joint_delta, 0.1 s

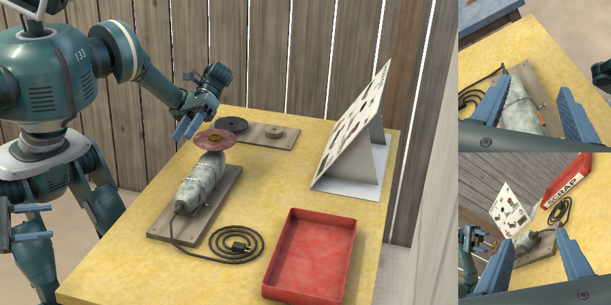R joints -24 60 8 119 -35 38 -49, 398 -228 158, 51 86 -5, 63 -42 -65, 47. L joints 4 40 16 129 -80 91 -72, 347 199 185, 18 -83 -52, -89 9 -46, 54. Torso joints 360. Base. Camera 1330 -626 858, -61 62 -49, 71 70 0

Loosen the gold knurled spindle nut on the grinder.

R672501286504469398576464 L546553455488461544370500 B500500500
